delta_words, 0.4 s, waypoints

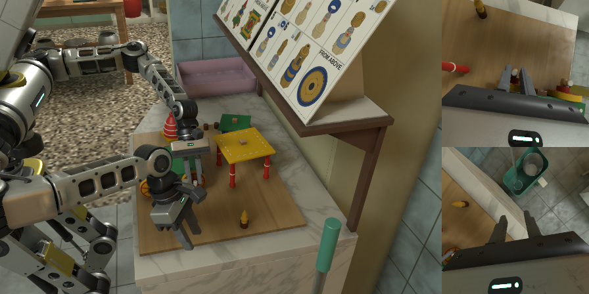R -69 629 549, 33 94 -10, -32 0 -95, 36. L -82 698 823, 13 82 -56, -98 1 -22, 19. Base. Camera 775, 0 58 82, 100 1 0

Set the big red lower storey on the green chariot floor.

R right 0 L up 15 away 6 tipaway 0
